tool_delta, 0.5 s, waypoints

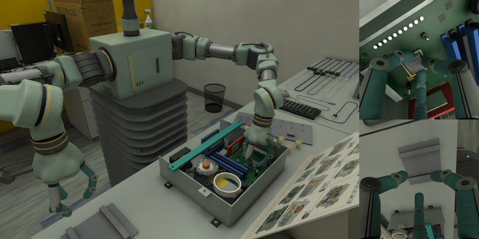R -250 417 360, 0 100 0, -3 0 100, 45, tips 0 -30 147, 26 15 146, -26 15 147. L 244 557 633, -11 99 -12, -68 -16 -71, 22, tips 0 13 143, 21 -7 146, -22 -7 146. Base. Camera 587, -1 51 86, 100 2 0

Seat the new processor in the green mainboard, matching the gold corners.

R500499500500500500501t500500500m501500500 L500500501500500500513t500516503i504495500m496494500 B500500499
